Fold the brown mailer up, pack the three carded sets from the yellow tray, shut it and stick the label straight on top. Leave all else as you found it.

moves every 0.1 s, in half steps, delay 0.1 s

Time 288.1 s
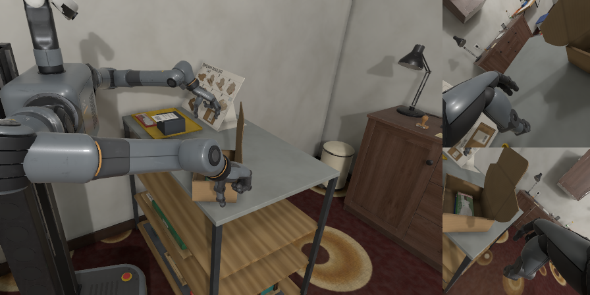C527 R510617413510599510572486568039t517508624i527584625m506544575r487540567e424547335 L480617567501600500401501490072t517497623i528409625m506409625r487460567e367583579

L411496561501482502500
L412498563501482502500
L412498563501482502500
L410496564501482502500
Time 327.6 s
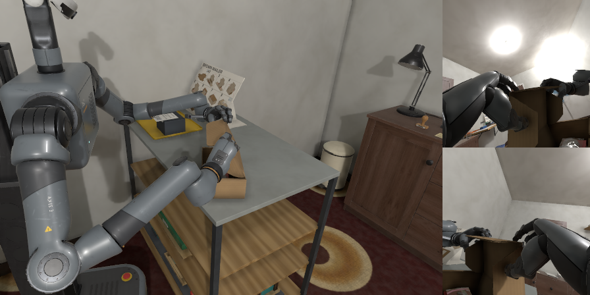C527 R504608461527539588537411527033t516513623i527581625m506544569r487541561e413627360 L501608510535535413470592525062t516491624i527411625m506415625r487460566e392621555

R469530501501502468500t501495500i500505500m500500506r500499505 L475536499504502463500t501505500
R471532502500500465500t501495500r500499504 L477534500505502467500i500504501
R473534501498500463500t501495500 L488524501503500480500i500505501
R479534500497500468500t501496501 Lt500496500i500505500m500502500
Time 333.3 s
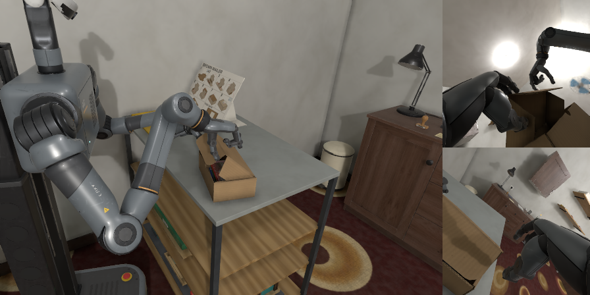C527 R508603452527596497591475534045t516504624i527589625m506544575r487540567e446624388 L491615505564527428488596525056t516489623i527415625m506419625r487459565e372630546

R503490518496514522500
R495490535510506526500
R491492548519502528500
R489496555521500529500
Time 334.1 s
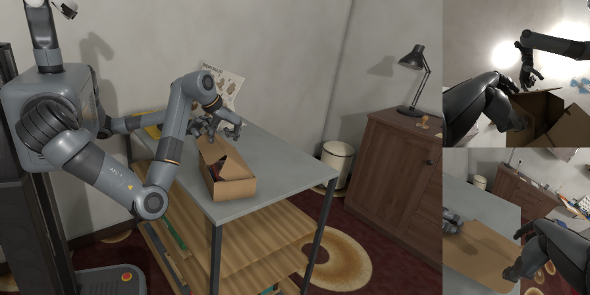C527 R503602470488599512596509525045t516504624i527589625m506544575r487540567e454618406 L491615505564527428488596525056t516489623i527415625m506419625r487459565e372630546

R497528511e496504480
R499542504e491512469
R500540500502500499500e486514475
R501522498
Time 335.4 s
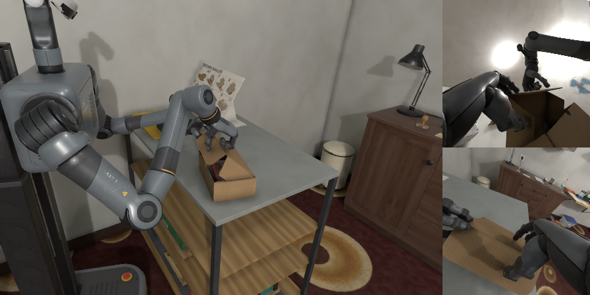C527 R501613472488598516597508525040t517508624i527585625m506544575r487540567e449623398 L491615505564527428488596525061t516492624i527413625m506415625r487460566e371630546

R495514497507502479500t500498500i500500499 L486474529t501509500
R495512497508500479500t500504500i500496500m500500499r500500499 L482474539t501505500i500497500
R498512499508500479500i500495500m500500497r500500497 L483480551t500501500e487488518
R500512500508500479500t500507500i500494500 L485484563t500499500e487486520
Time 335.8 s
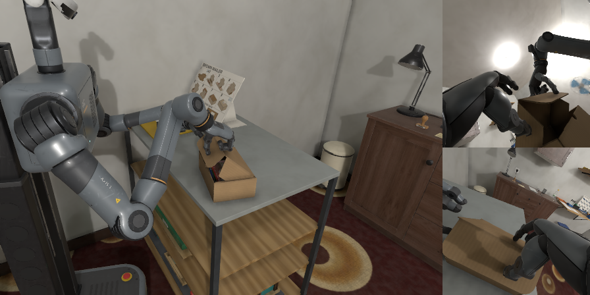C527 R500615472503598522597492525037t517509624i527581625m506544574r487541566e443627391 L487610513564527428488596525081t517503624i528405625m506405625r487460567e369628549

R500514500510500478500t500507500i500495500m500500497r500500497 L485488556e490488515
R499514498510500478500t500507499i500495499m500500498 L491494528
R499512498510498478500t500507499i499495499
R502512499510498478500t500508499i499495499r500500499 L502500499
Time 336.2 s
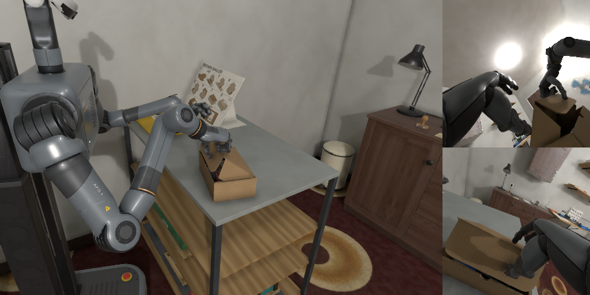C527 R501617472519594528594474524030t517513623i526575624m506544570r487541563e436630384 L485608522564527428488596525080t517502624i528405625m506405625r487460567e367626551

R502512499508500483500t500508500i500496500
R502508499504500491500i500496500
Rt501506500i500495500
Rt501506499i500494499
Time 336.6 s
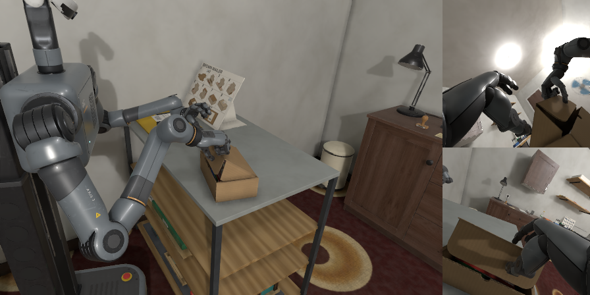C527 R501618472528590532590464523025t517517624i526573625m506544570r487541562e432631381 L485608522564527428488596525080t517502624i528405625m506405625r487460567e367626551

Rt501506499i500493499
Rt500506499
hold
hold
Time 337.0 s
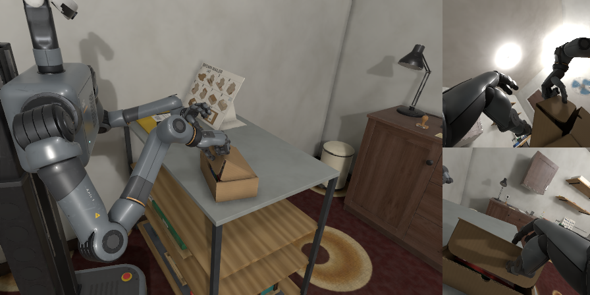C527 R501618472528590533590463523022t517519623i526572625m506544570r487541562e432631381 L485608522564527428488596525080t517502624i528405625m506405625r487460567e367626551

R507512496506498492500 L500468500
R512522492510496483500m500500499r500501499 L498440501t500498500i500503500m500503500
R505528490511496480500t501506500i500494499 L492450502500498500500t500493500i499508500m500508500e493494506
R496530493511498480500m500500499 L485476506500496500500t500489500i499512500m500512500
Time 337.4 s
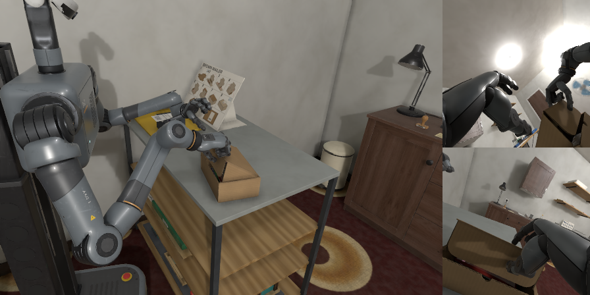C527 R503620471535586537586455523022t516519623i526571625m506544569r487541561e425632376 L484600522564527428488596525077t517500624i528407625m506407625r487460567e367624553

R493530496512498478500m500500498r500500498 L463498517501490502500t500490500i499512500m500512500
R493528496509498481500t501504500i500496500m500500499r500500499 L439512528502486506500t500490500i499512500m500512500
R491520496498500499500t500501500i500499500e488498489 L421520535500482506500t500491500i499512500m500512500
R491512498485502515500t500499500i500500499m500500501r500500501 L413526538500480506500t500491500i499510500m500507500
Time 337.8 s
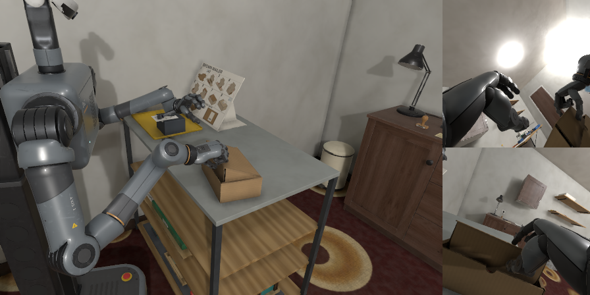C527 R501626470545578543579443521020t517520624i526571625m506544567r487541560e416633373 L474601527569529434483595524048t517488624i526423625m506422625r487460567e351623549

R493508498478502523500t500498500i500500499 L412530540502480506500t500491500m500506500
R491508498476502526500t500500499i500497500 L412530540502480506500t500500499i500501500m500502500
R491508498476504526500t500499500i500498500 L410530541502480508500t500495499i500504499m500506499r500500499
R491508498478504523500t500496500i500501500 L412528540502480508500i500501500m500502500r500499500
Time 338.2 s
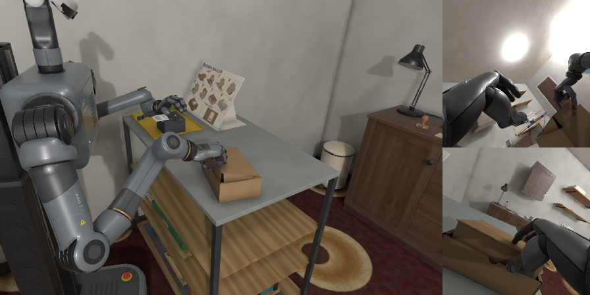C527 R499627470532590529588460527023t517519623i526574625m506544568r487541561e426631377 L455607536577534446474594522034t517480624i526430625m506430625r487460567e330619536

R492508500478502523500t500491500i501508500m500500503r500499502 L412528542500480506500i500502500m500502500e441486419
R494508502478502525500t500498500i500504500m500500504r500499503 L413530544500480506500t500491499i500504500m500504499r500500498e456492413
R496510501476504526500t500495500i501508500m500500504r500499504 L416530549502480508500t500501500i500499500m500499500r500501500e474498416
R498512501476504524500t500498500i500505500m500500503r500500503 L423528558502482506500t499501501r500500501e495510426
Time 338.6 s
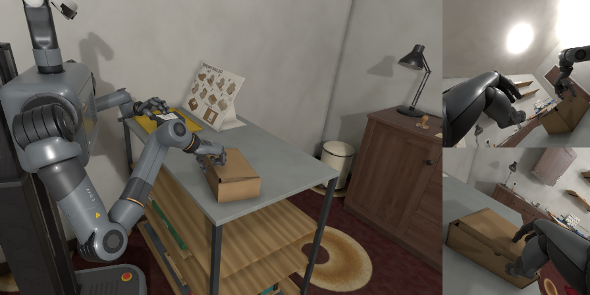C527 R496629469515598513594482529031t516514623i527580625m506544571r487540563e435630385 L435614546583539460466592518022t517473623i525434624m506434624r487460566e319616517

R499514502476504524500t500493500i501509500m500500502r500500502 L432526568502484506500r500500501e504510457
R499514502479502523500i501508500m500500502 L441524577500486506500e505506490
R499510502487502514500i501507500r500500501 L450522585499486504500e518518503
L457522588501486504500e521520515
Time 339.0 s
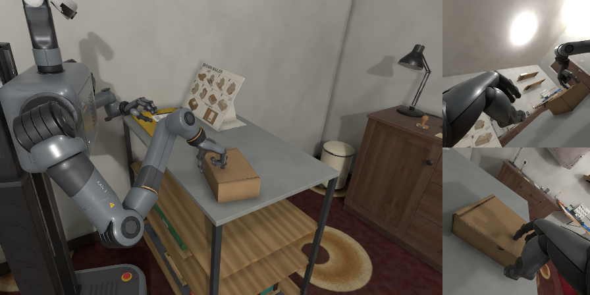C527 R495630469500600498596501529041t516508623i527587625m506544574r487540566e441628392 L421619562586543471460590514028t516476624i526431625m506431625r487460567e321619512

R502514501497500505500 L461522588502488506500e513510530
L463520588502488506500e507500538
L469518580501486504500e506498534
Ri500503500 L478518567501488504500
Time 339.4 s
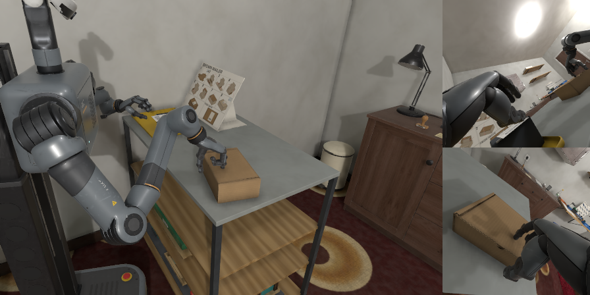C527 R495630469499600497596502528042t516507623i527588625m506544575r487540566e442628392 L411624581587546479456589511028t516476624i526431625m506431625r487460567e323620519

L491516542
L507514519501498502500
L522520504
Ri500502500 L532526497
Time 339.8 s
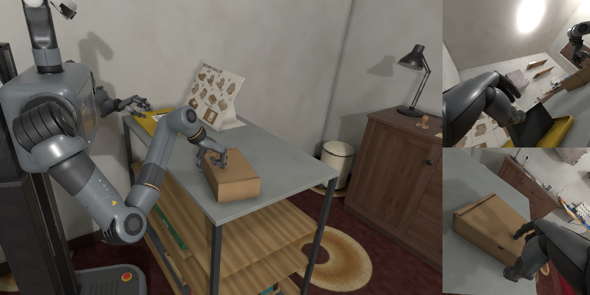C527 R495630469499600497596501528042t516506623i527587625m506544575r487540566e442628392 L410627589587547483454588509028t516476624i526431625m506431625r487460567e325621523

L524518497
Ri500502501
Ri500502501
hold
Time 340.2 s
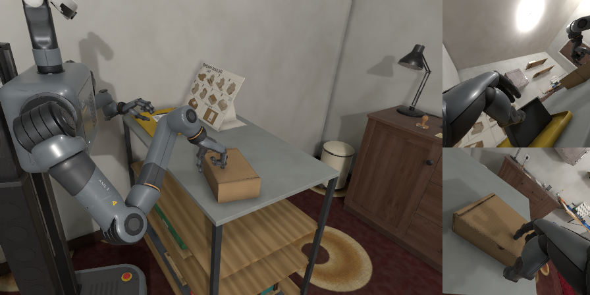C527 R495630469499600497596501528042t516506623i527587625m506544575r487540566e442628392 L414630589587547483454588509028t516476624i526431625m506431625r487460567e327622523

hold
hold
L504502501
Ri500502500 L506502500
Ri500501500
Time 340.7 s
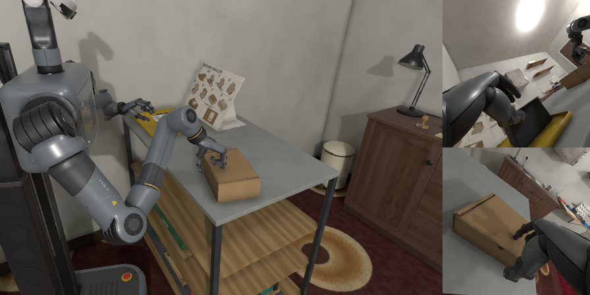C527 R495630469500600497596501528042t516506623i527587625m506544575r487540566e442628392 L414630589587547483454588509028t516476624i526431625m506431625r487460567e327622523

hold
L502502501
R502516499i500501500
R502510499 L511504501
R502500499 L524508497
R502490501 L532510495
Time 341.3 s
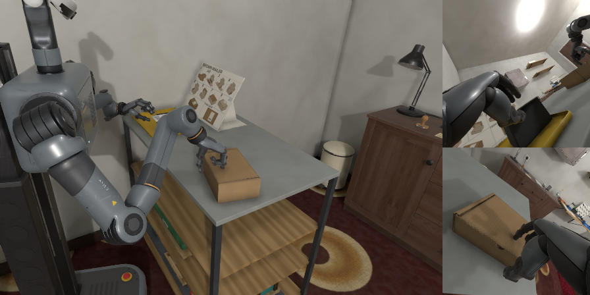C527 R495630469499600497596502528042t516506623i527587625m506544575r487540566e442628393 L415631589587547483454588509028t516476624i526431625m506431625r487460567e328623523

R502480501 L529506494
R515474494499492502500t501504500i500496500 L525502493
R539476483495476506500 L523500493
R560480476493466506500t500504500i499496500 L520500496e501500504
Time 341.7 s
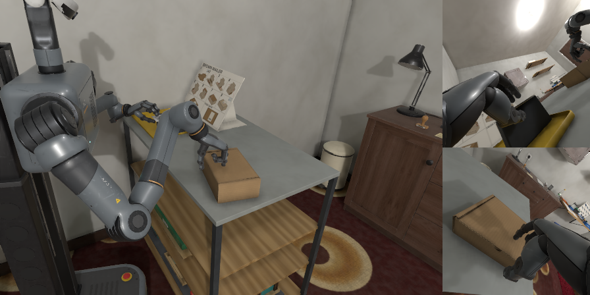C527 R497626468497600495594505533040t517508623i527586625m506544575r487540566e446625393 L422632587587547483454588509028t516476624i526431625m506431625r487460567e330624523

R567482474496464507500t500503500i500496500
R566480475496464507500t500503500i500496500 L502502499
R564480475493464506500t500503500i500495500
R560482478493464506500t500503500i500495500
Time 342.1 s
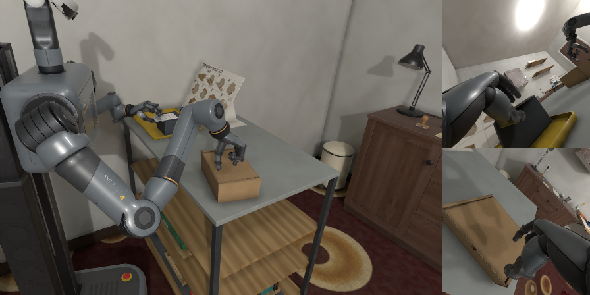C527 R512622462493599489581512557033t517512623i527581625m506544575r487540566e454618391 L424632587587547483454588509028t516476624i526431625m506431625r487460567e330624524

R557486481496464507500t500503500i500495500
R549490488496464507500t500503500i500495500
R534496496493464506500t500503500i500495500
R521500502493466506500t500504500i500494500
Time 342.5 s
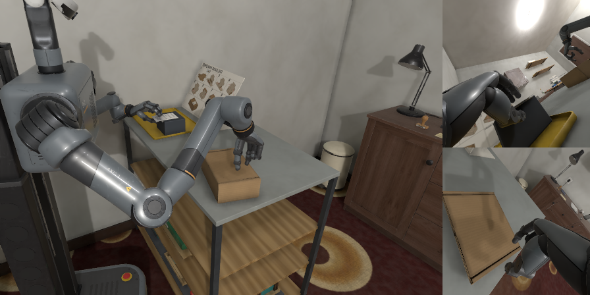C527 R523619459491598482561519577027t517516623i526574625m506544575r487540566e461609392 L424632587587547483454588509028t516476624i526431625m506431625r487460567e330624524

R515504508495468506500t500504500i500494500
R512506511496468507500t500504500i500494500
R508508514494466508500t500504500i500494500
R508506512495472506500t500504500i500494500
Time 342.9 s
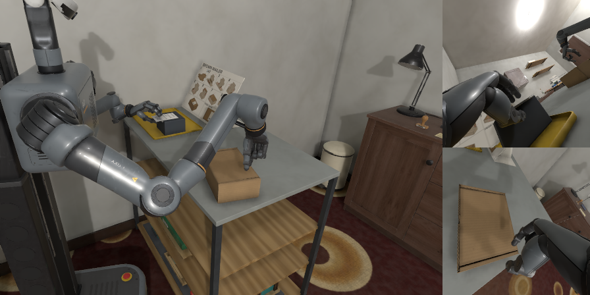C527 R526620460491597476538526589019t517520623i525567625m506544575r487540566e466604396 L424632587587547483454588509028t516476624i526431625m506431625r487460567e330624524

Rt500504500i500494500
Rt500504500i500494500
Rt500504500i500494500
Rt500504500i500494499
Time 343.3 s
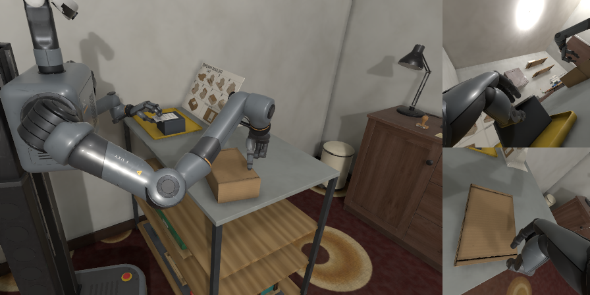C527 R527620462491596474529528591010t517525623i525560625m506544575r487540566e467602397 L424632587587547483454588509028t516476624i526431625m506431625r487460567e330624524

Rt500505500i500493499
Rt500505500i500494500
Rt500505500 L498498499
Rt500505500i500497500
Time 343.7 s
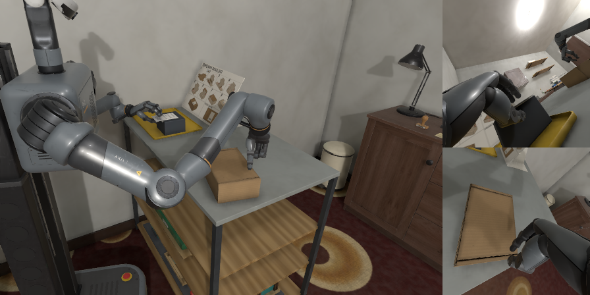C527 R527620462491596474530528591001t517530624i524553625m506544575r487540566e467602397 L424632587587547483454588509028t516476624i526431625m506431625r487460567e330624524

Rt500505500
Rt500505500
Rt500505500
Rt499505500 Lt500495500i500503500m500503500
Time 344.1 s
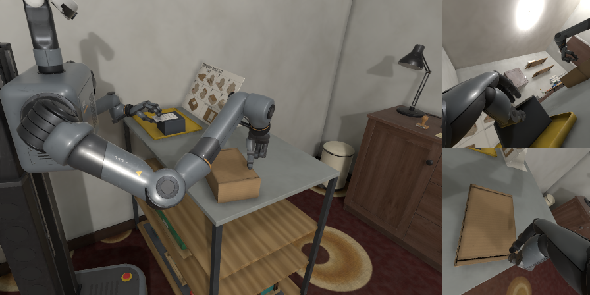C527 R527620461491596474530528591000t517536624i524550625m506544575r487540566e467602397 L423632587587547483454588509028t516476624i526431625m506431625r487460567e330624524

Rt500505500 Lt500493500i500505500m500505500
Rt500502499i500499499 Lt500493500m500505500
Rt501505498i500495498m500500499 Lt500494500i500505500m500505500
Rt501503499i500497499m500500498r500500499 Lt500495500i500505500m500505500
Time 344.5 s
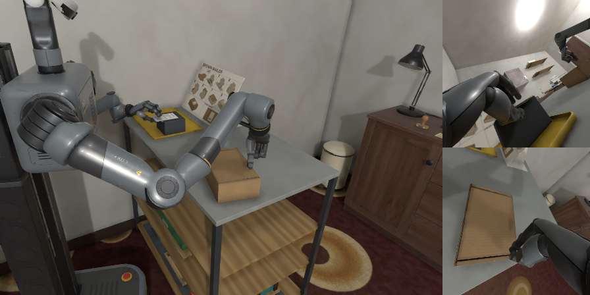C527 R527620461491596474530528591000t517538624i524549624m506544575r487540566e467602397 L423632587587547483454588509017t516469624i525435625m506436625r487460567e330624524

Rm500500498r500500498 Lt500495500i500505500m500505500
Rt501504499 Lt500495500i500505500m500505500
Rm500500499 Lt500494500i500505500m500505500
Rt501505499m500500499r500500499 Lt500494500i499505500m500505500
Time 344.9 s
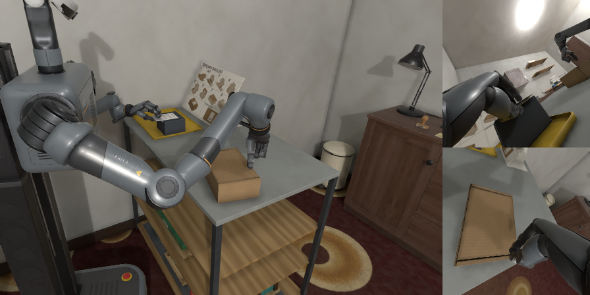C527 R527620461491596474530528591000t517538624i524549624m506544573r487540565e467602397 L423632587587547483454588509005t516463624i525441625m506442625r487460567e330624524

Rt500504499m500500499 Lt500499500i499506500m500506500
Rm500500499r500500499 Lt501495498i500502499m500502499
Rm500500499 Lr500500498
Lr500500497
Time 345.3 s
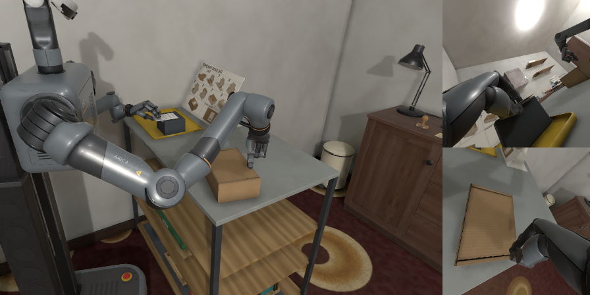C527 R527620461491596474530527591000t516538624i524549624m506544571r487540564e467602397 L423632587587547483454588509001t516462624i524444625m506444625r487460567e330624524

Rt501503499
Lt500496499r500499498
L500500500
hold
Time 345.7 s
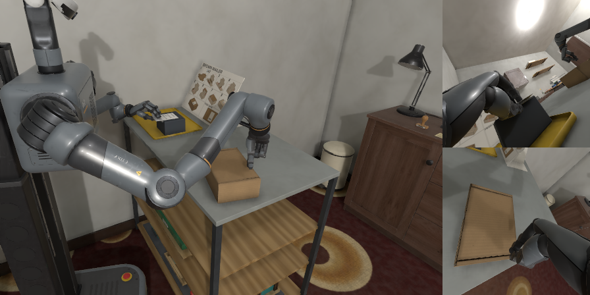C527 R527620461491596474530528591000t516538624i524549624m506544571r487540563e467602397 L423632587587547483454588509001t517461624i524443625m506444625r487459563e330624524

Rr500500499
Rm500500499
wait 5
Ri500499499
hold
hold
Rt500502499i500502500m500500501r500500501
Rm500500502
Rr500500501
Rt501504499i500501500
hold
Rm500500499
hold
Rr500500499
hold
hold
hold
hold
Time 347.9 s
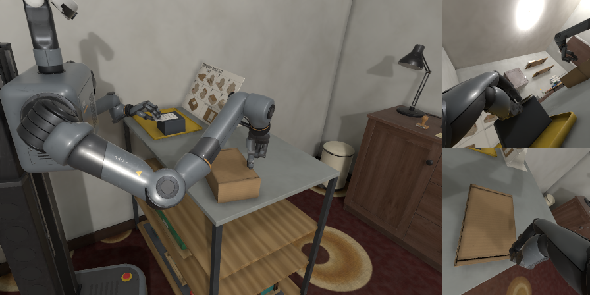C527 R527620461491596474530527591000t516537624i524548624m506544571r487540563e467602397 L423632587587547483454588509001t517461624i524443625m506444625r487459563e330624524

L498486499
L497472497
L495462497r500500499
L494462495i500501500
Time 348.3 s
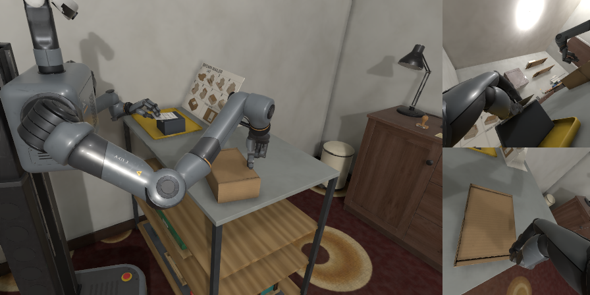C527 R527620462491596474530528591000t516537624i524548624m506544571r487540563e467603397 L423628587586547483453588509005t516466625i524445624m506445624r487459563e328623523

Ri500502500 L487452491
Rt500503499 L480450487t501493498i500501500m500501500e474480491
L482454482t501497499i500502499
L490460480m500501499
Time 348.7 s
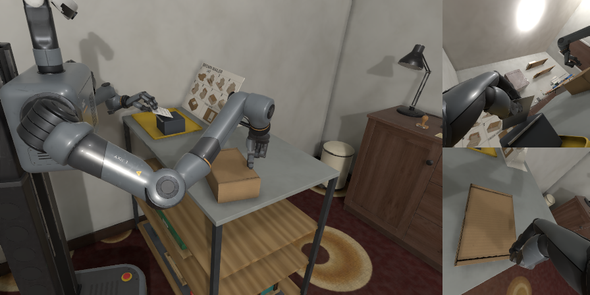C527 R527620461491596474530527591000t515537623i524548624m506544571r487540563e467602397 L419617584587547483454588509000t517459623i524445624m506445625r487459562e324620522

Rt501503499 L513470471494500502500
L534476461488502503500
Ri500501500m500500499 L558484448485504504500e492492500
R500500500t501504499 L576490438483504507500e492492509
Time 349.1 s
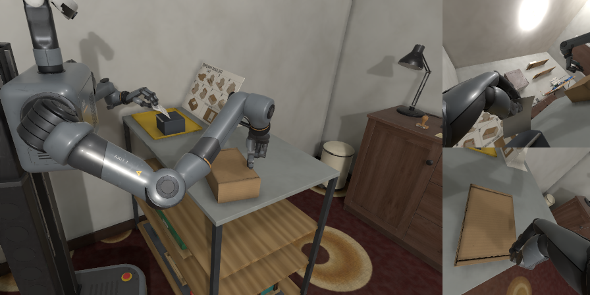C527 R527620461491596474530528591000t515537623i524548624m506544571r487540563e467602397 L426612575585548478452587503000t517459623i524445624m506445624r487459562e321618520

Rm500500499r500501499 L582492437483504507500e497492518
Rm500500499 L583492434483504507500e500490527
L583492434483504507500e502488537
L583492434483502507500e506486550
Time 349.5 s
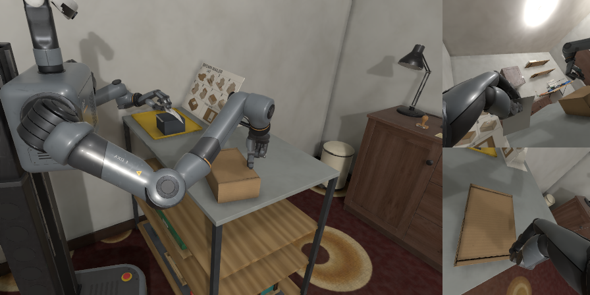C527 R527620461491596474530528591000t515537623i524547624m506544570r487541562e467602397 L444610561581549469447584494000t517459623i524445624m506445624r487459562e321616526

L584492436483502507500e511482566
L584492436483504507500e518472582
L585490436483504507500
L582492437483502507500
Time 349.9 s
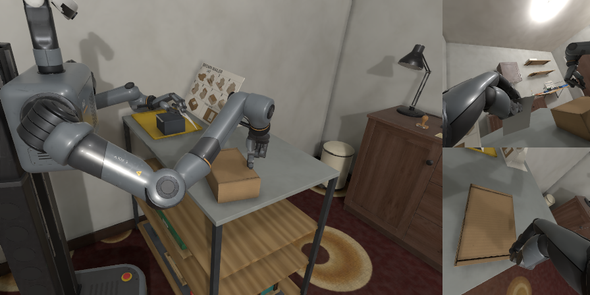C527 R527620462491596474530527591000t515537623i524547624m506544569r487541562e467602397 L463608546577549460442580485000t517459623i524445624m506445624r487459562e326610544

Rt500503499i500502500 L573494441485502506500
L564494446487502506500
L561494445489502505500e596386610
L565496435489502505500e616422577
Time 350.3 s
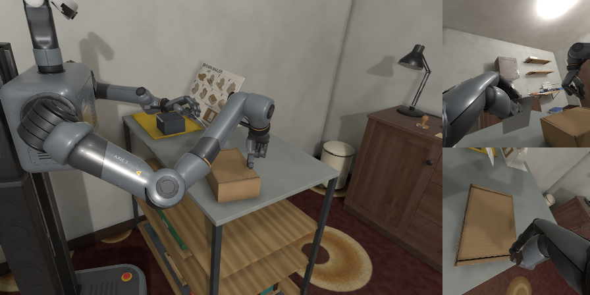C527 R527620462492596474530528591000t515537623i524547624m506544569r487541562e467602397 L478607533574548453438575478000t517459623i524445624m506445624r487459562e342587571

L562498426491502505500e617450553
L551500418497500503500
L543498411
L537498404500500500500t500498500
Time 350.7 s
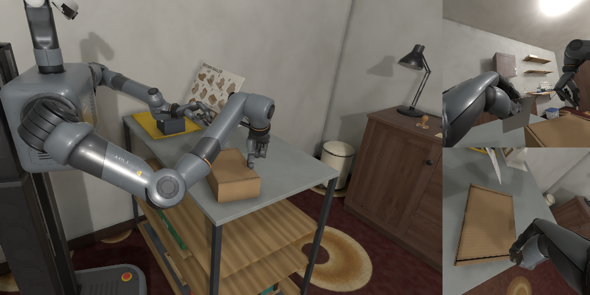C527 R527620461491596474530528591000t515537623i524547624m506544569r487541562e467602397 L490606515573547450436572475000t517459623i524445624m506445624r487459562e366582579

Rm500500499 L532500401
L531502399
L532504401
L531504406
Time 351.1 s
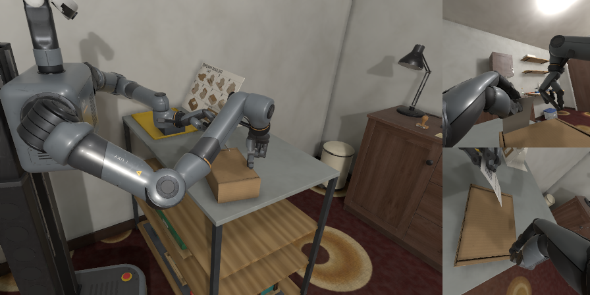C527 R527620462491596474530528591000t515537623i524547624m506544569r487541562e467602397 L497607493573547450436572475000t517459624i524445624m506445624r487459562e385593576

L527508415e567558460
L520516434
L512518455
L505510480
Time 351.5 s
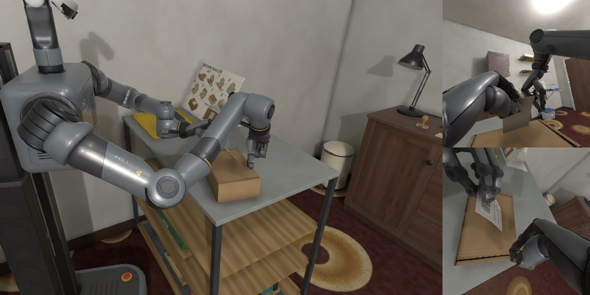C527 R527620461491596474530528591000t515537623i524547624m506544569r487541562e467602397 L502610478573547450436572475000t517459624i524445624m506445624r487459562e396604568

L501502496
hold
hold
hold
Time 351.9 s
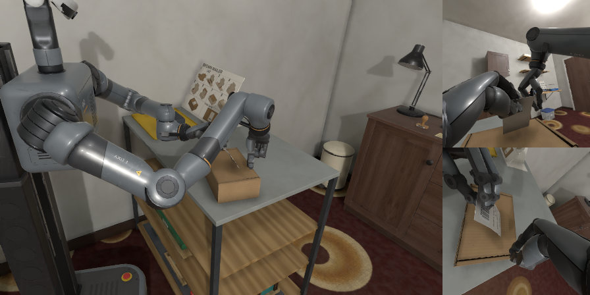C527 R527620462491596474530528591000t515537623i524547624m506544569r487541562e467602397 L502610477573547450436572475000t517459624i524445624m506445624r487459562e397605568

L512498505
Ri500501500 L523494508
L528494509
Rt501504499 L528498509502500501500
